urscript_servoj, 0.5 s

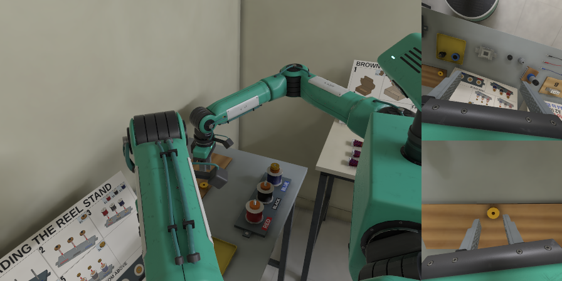R joints 92 42 -99 95 -90 82 -131, 621 -220 890, 0 0 -100, -8 100 0, 41. L joints 136 57 -109 114 120 -99 55, 465 286 1168, 0 0 -100, 0 100 0, 110. Torso joints 586. Base. Camera 228 643 1644, 33 -77 -55, -93 -37 -3
servoj([1.5984, 0.7323, -1.7257, 1.6611, -1.5645, 1.4273, -2.2900]) # right
rq_move(159) # right
servoj([2.3815, 0.9890, -1.9098, 1.9835, 2.1021, -1.7240, 0.9606]) # left
rq_move(0) # left
set_torso([0.586])
set_base([0.000, 0.000, 0.0000])

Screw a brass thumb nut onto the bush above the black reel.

servoj([1.5829, 0.7134, -1.7254, 1.6288, -1.5714, 1.4103, -2.3097]) # right
set_base([0.000, 0.000, -0.0001])
